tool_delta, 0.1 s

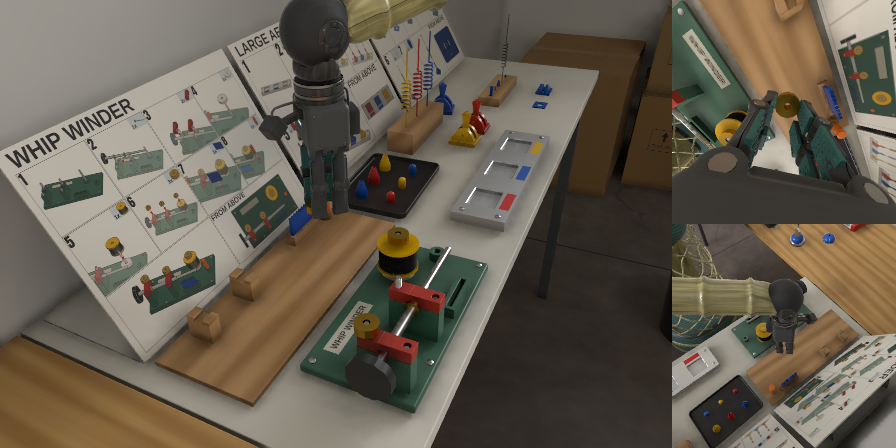R -36 415 707, -1 100 0, -30 0 95, 28. Camera 537, -3 55 84, 100 5 0

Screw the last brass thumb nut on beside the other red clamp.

R495477499501500446472
